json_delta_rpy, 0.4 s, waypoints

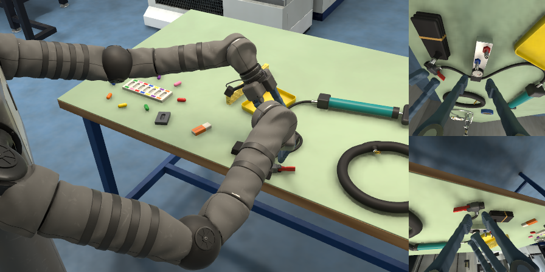R 672 -53 49, 27 45 -85, -86 52 1, 25. L 761 40 57, 32 -43 -84, 81 59 0, 45. Camera 164 -892 915, 28 73 -63, 91 -41 -8

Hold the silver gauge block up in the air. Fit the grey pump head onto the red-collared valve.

{"right": {"position": {"x": 3.2, "y": 6.4, "z": -11.2}}, "left": {"position": {"x": 6.8, "y": -9.9, "z": -14.3}, "grip": 0.33}}
